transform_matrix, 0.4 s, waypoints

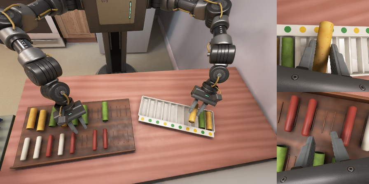R 733 -250 80, 47 19 -86, 36 -93 0, 31. L 761 288 114, 47 -34 -82, -58 -82 0, 27. Base. Camera 932 -93 725, -46 19 -87, 21 97 10
right matrix: 0.805 0.363 0.469 0.733 0.312 -0.932 0.186 -0.250 0.505 -0.003 -0.863 0.080; gripper: 0.031
left matrix: 0.669 -0.577 0.469 0.761 -0.469 -0.816 -0.336 0.288 0.577 0.005 -0.817 0.114; gripper: 0.027
base: 0.000 0.000 0.000

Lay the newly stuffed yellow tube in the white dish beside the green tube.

right matrix: 0.865 -0.057 0.498 0.739 -0.052 -0.998 -0.025 -0.342 0.499 -0.004 -0.867 0.068
left matrix: 0.751 -0.400 0.526 0.772 -0.323 -0.917 -0.235 0.331 0.576 0.007 -0.817 0.119; gripper: 0.024
